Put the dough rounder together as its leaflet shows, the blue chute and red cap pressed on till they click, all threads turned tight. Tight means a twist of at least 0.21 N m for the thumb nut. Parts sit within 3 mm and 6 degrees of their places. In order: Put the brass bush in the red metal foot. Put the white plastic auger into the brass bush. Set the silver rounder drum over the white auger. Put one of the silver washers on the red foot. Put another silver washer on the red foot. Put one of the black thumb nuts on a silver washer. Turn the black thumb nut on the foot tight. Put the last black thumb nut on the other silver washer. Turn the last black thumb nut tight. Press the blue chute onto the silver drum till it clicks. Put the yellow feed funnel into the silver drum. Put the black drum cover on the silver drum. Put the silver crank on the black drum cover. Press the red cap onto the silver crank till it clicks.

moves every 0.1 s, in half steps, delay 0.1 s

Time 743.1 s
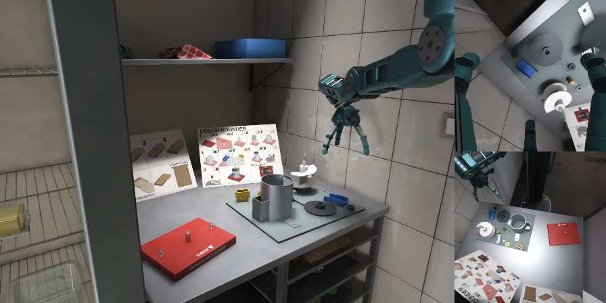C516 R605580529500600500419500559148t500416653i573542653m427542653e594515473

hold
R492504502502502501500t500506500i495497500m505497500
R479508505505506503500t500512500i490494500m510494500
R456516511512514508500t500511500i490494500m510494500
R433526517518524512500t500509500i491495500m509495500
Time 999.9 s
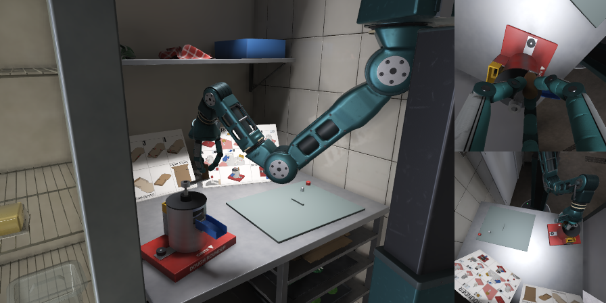C516 R478582482499600498560499420015t500485652i513508652m485508652e535569449

R502508501t499525485i470484478m531480475
R500504500t499525485i470484478m531480475
R501502498t499525485i470484478m531480475
R499500497t499525485i470484478m531480475
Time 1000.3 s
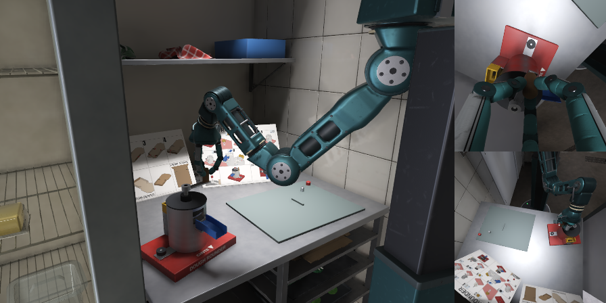C516 R478584482499600498560499420015t500485652i513508652m485508652e536569449

R498500499t499525485i470484478m531480475
R497500501t499525485i470484478m531480475
R498500503t499525485i470484478m531479475
R502500504t499525485i470484478m531479475
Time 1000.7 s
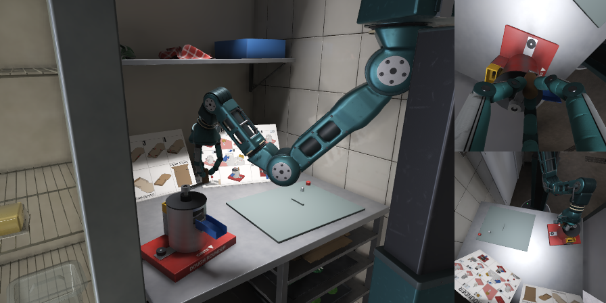C516 R478584481499600498560499420015t500485652i513508652m485508652e536569449

Rt499525485i470484478m531479475
R503502499t499525485i470484478m531479475
R499502497t499525485i470484478m531479475
Rt499525485i470484478m531479475
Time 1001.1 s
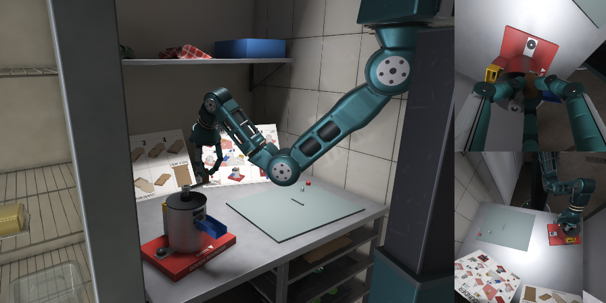C516 R478585482499600498560499420015t500485652i513508652m485508652e536570449

Rt499525485i470484478m531479475
Rt499525485i470484478m531479475
Rt499525485i470484478m531479475
R502500501t499525485i470484478m531479475
R501504503500498500500t499525485i470484478m531479475
R499508502501494498500t499525485i470484478m531479475
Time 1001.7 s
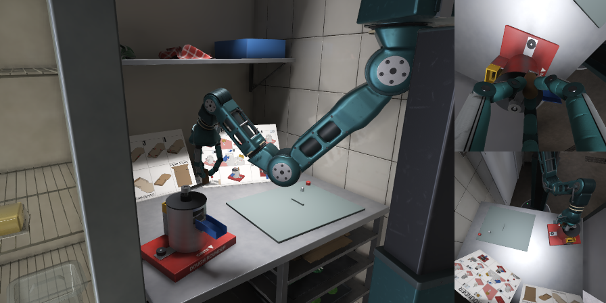C516 R478585482499600498560499420015t500485652i513508652m485508652e536570449

R498510503500492500500t499525485i470484478m531479475
R495510504500490500500t499525485i470484478m531479475
R497508505500492500500t499525485i470484478m531479474
R498504503500494500500t499525485i470484478m531479474
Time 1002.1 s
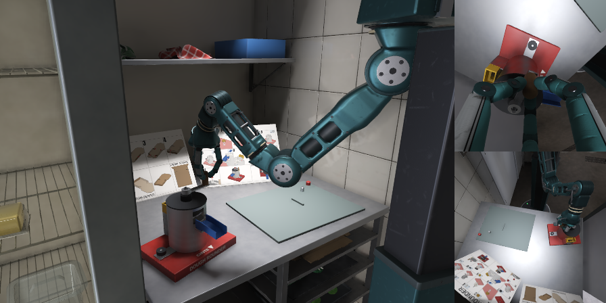C516 R477587482500600499565499424015t500485652i513508652m485508652e537570449

R499502502t499525485i470484478m531479474
Rt499525485i470484478m531479474
Rt499525485i470484478m531479474
Rt499525485i470484478m531479474
